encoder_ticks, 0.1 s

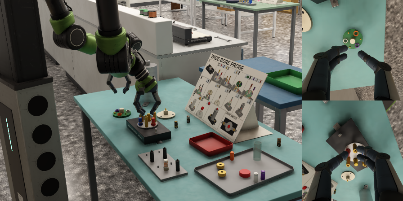R joints -49 7 75 -39 -85 -80, 403 44 875, 0 2 -100, -70 72 1, 19, tips 0 -19 145, 12 17 147, -12 17 147. L joints 9 11 71 -28 -110 -46, 461 331 885, 1 0 -100, -83 56 0, 25, tips 0 22 146, 12 -20 147, -12 -20 147. Torso joints 816. Base. Camera -549 -1254 1511, 56 75 -34, 79 -61 -5
1493,2122,2897,1601,1076,1134,19,0,-19,145,12,17,147,-12,17,147,2152,2173,2852,1731,793,1526,25,0,22,146,12,-20,147,-12,-20,147,816,0,0,2048

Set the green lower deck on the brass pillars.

1539,2067,2960,1593,1106,1080,19,0,-19,145,12,17,146,-12,18,147,2171,2215,2724,1812,813,1684,25,0,22,146,12,-21,147,-12,-21,147,816,0,0,2048
